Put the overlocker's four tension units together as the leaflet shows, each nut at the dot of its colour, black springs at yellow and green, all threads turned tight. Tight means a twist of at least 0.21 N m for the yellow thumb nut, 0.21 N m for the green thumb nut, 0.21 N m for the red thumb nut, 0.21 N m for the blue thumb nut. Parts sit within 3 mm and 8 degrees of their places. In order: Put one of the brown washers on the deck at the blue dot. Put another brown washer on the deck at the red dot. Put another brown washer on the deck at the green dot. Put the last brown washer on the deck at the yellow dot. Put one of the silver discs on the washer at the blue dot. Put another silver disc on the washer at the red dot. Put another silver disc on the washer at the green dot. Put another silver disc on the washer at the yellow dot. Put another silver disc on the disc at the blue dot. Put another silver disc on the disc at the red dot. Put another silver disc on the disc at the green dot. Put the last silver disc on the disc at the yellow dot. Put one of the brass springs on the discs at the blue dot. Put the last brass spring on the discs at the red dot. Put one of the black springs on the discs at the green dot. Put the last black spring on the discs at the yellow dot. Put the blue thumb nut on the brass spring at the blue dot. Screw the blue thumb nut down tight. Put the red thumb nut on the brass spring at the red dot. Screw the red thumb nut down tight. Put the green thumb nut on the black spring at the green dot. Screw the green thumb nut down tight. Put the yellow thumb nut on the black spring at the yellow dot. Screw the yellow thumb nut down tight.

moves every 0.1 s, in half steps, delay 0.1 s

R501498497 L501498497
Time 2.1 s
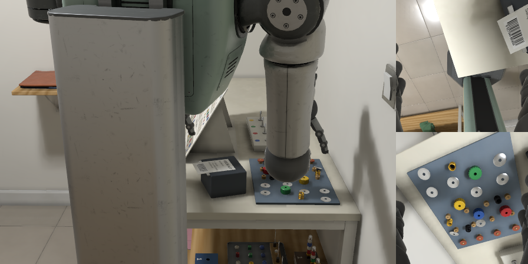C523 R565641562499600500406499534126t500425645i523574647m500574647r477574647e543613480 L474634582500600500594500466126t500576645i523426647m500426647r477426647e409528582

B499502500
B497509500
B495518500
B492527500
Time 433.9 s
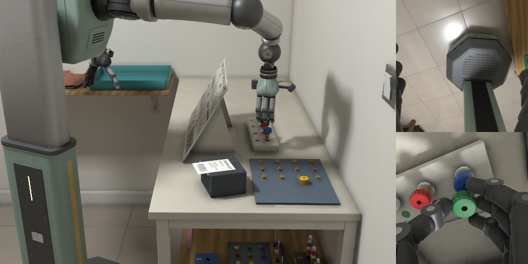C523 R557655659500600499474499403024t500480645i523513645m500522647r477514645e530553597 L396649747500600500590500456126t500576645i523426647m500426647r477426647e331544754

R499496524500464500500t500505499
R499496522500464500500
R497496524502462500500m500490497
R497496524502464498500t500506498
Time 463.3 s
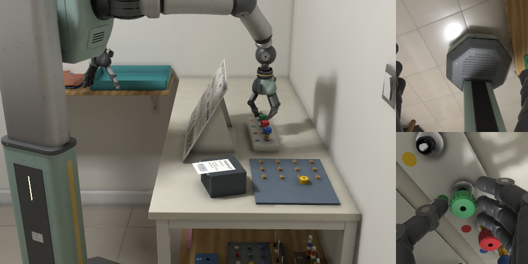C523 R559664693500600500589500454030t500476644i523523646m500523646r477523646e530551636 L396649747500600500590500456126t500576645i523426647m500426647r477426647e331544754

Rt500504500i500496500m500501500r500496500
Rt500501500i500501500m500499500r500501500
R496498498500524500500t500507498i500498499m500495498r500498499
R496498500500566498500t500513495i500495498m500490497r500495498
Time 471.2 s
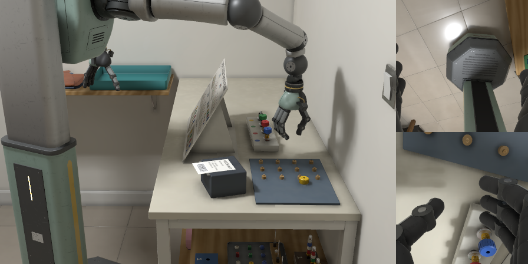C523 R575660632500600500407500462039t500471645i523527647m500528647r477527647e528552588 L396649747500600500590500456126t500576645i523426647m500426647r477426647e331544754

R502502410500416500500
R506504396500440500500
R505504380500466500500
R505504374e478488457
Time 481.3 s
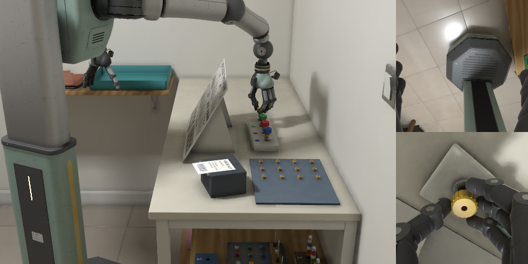C523 R558664710500600499568500427025t500480644i523513645m500523647r477511644e523559653 L396649747500600500590500456126t500576645i523426647m500426647r477426647e331544754

R498498498500568500500t500507498m500488496
R498498500500600500500m500488497r500501501
R500498498500612500500t500506499i500501501
R500498498500616498500m500488497
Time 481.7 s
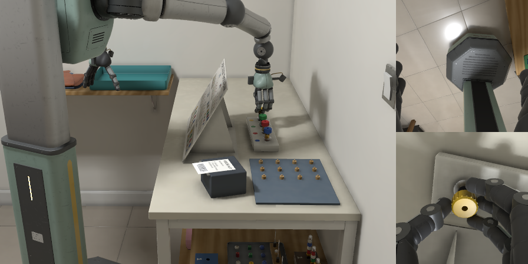C523 R559664710500600500517500401025t500481645i523513645m500523647r477512645e522561653 L396649747500600500590500456126t500576645i523426647m500426647r477426647e331544754

R500498498500616498500m500487496
R500498496500618500500t500505499m500488497r500501500
R498498496500618500500t500504499i500501500m500490497
R498498496500616500500t500502499m500491498r500502500
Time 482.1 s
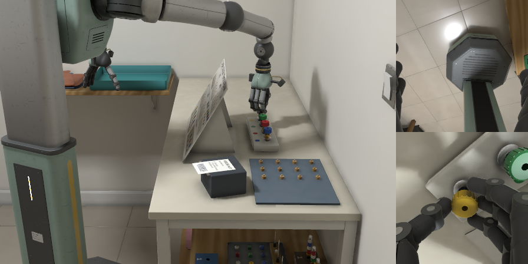C523 R559664710500600500444500417025t500480645i523514645m500523647r477512645e522565652 L396649747500600500590500456126t500576645i523426647m500426647r477426647e331544754

R498498496500618500500i500502500
R498498496500618500500t500502499m500492498r500502500
R498498496500618498500t500503499m500490498
R496498496500618498500t500505498i500499500m500488497r500499500
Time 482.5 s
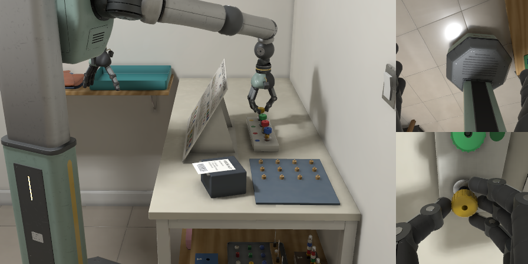C523 R559664710500600500400500500026t500480645i523516646m500524647r477514645e521568652 L396649747500600500590500456126t500576645i523426647m500426647r477426647e331544754

R496498496500616500500t500506498i500498500
R496498496502618500500t500507498
R496496498500620498500
R496496498500616500500
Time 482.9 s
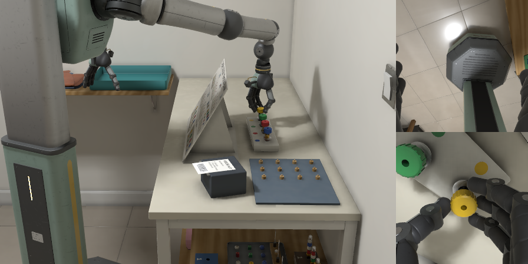C523 R559664709500600500428500570025t500480645i523515646m500523647r477514645e521571650 L396649747500600500590500456126t500576645i523426647m500426647r477426647e331544754

R496496498500616500500t500506498m500490497
R496498498500618498500t500506498i500501500
R496496500500618498500t500505498m500491497r500501500
R496496500502616500500m500492498
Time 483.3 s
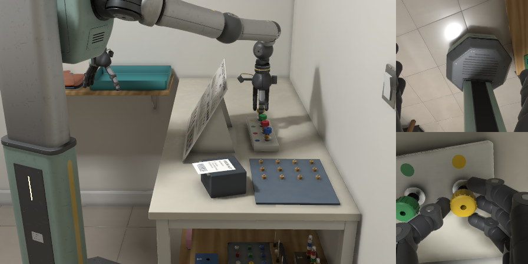C523 R558664709500600499519501598025t500479645i523514646m500522647r477513645e520574650 L396649747500600500590500456126t500576645i523426647m500426647r477426647e331544754

R496498500502616500500t500506498m500491497
R496496502500616500500t500508498i500499500m500490498r500499500
R496496502500616500500t500509497m500490497
R498496500500614498500
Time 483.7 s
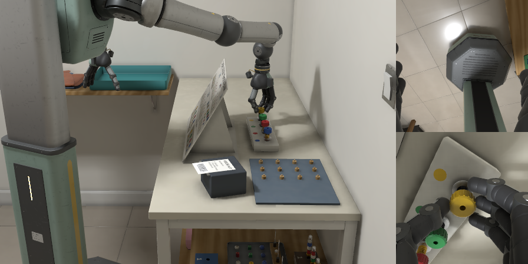C523 R558664710500600500587500549025t500478645i523515646m500521647r477514645e519576650 L396649747500600500590500456126t500576645i523426647m500426647r477426647e331544754

R498496500500590498500
R498496500500562500500t500507498m500493498
R498496498500530500500t500502499m500498499
R500496498502504500500t500499500i500501500m500501500r500501500
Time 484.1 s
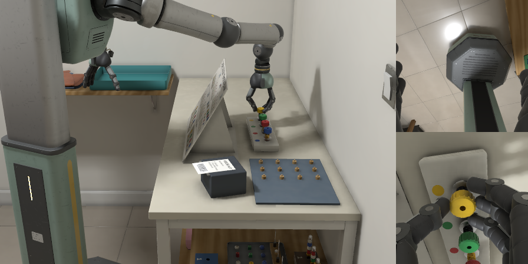C523 R558664710500600499600500494025t500478645i523514645m500521647r477513645e518578651 L396649747500600500590500456126t500576645i523426647m500426647r477426647e331544754

R502496498502476500500
R500496498500452500500t500499500i500502500m500501500r500502500
R500498498500422498500i500502500m500502500r500502500
R498498496500396498500t500498499i500504500m500504500r500504500
